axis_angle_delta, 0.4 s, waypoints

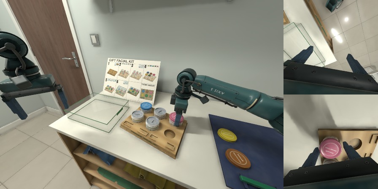R 497 -173 57, 1 0 -100, -94 33 -1, 77. L 399 350 175, 0 0 -100, -50 87 0, 110. Base. Camera 120 1 399, 87 1 -49, 1 -100 0

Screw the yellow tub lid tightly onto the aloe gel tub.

right position: -0.5 -1.8 2.9; rotation: -0.03 0.00 1.00 8.1; gripper: 8.1
left position: 0.0 0.0 0.0
base: 0.0 0.0 0.0
